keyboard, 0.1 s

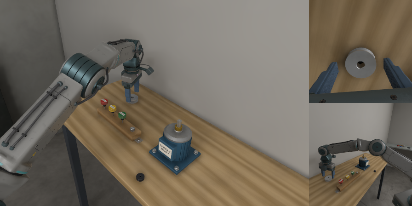R -73 542 881, 2 100 4, -36 5 -93, 78. Base. Camera 1437, 3 55 83, 100 -5 0

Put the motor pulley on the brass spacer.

> f6
